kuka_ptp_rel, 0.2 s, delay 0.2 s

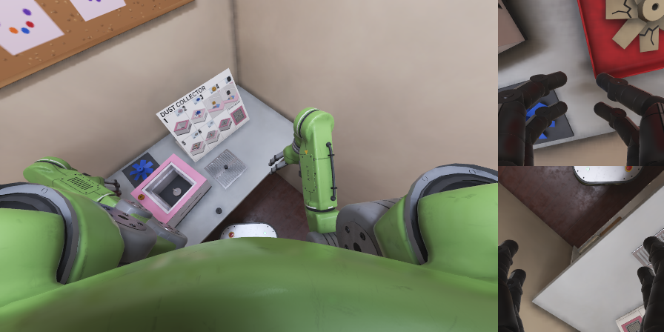R joints -5 -58 91 85 105 164 20, 347 -174 1033, 0 0 -100, 0 100 0, 126, tips 18 -74 147, 18 74 147, -18 74 147, -18 -74 147. L joints 60 2 49 49 137 123 12, 313 601 898, 0 0 -100, -42 91 0, 30, tips 18 23 147, 18 -23 147, -18 -23 147, -18 23 146. Torso joints 796. Base. Camera 92 -1 1620, 41 -2 -91, -5 -100 0

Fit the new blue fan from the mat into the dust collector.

L: PTP_REL {A1 -4.33, A2 4.40, A3 -3.28, A4 -1.92, A5 0.74, A6 -1.26, A7 5.07}
